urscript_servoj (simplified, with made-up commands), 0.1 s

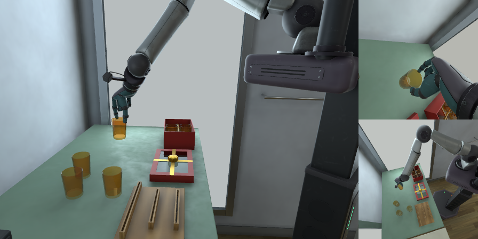R joints -22 68 25 84 76 -38 -60, 562 332 967, 1 1 -100, 100 -2 1, 32, tips 15 15 124, 15 79 125, 6 44 64, -9 41 58, -21 40 53. Torso joints 909. Base. Camera -215 745 1210, 70 -66 -28, -68 -74 3
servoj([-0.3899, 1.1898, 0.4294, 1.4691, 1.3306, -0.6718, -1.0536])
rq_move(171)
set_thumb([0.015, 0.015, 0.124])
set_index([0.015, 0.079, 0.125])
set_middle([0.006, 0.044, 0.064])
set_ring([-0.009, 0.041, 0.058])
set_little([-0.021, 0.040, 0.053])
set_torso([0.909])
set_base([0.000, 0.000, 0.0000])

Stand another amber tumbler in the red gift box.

servoj([-0.2793, 1.0690, 0.4047, 1.6810, 1.1626, -0.6043, -0.9279])
rq_move(210)
set_thumb([0.016, 0.030, 0.122])
set_index([0.016, 0.065, 0.124])
set_middle([0.006, 0.044, 0.063])
set_ring([-0.010, 0.041, 0.057])
set_little([-0.021, 0.041, 0.052])
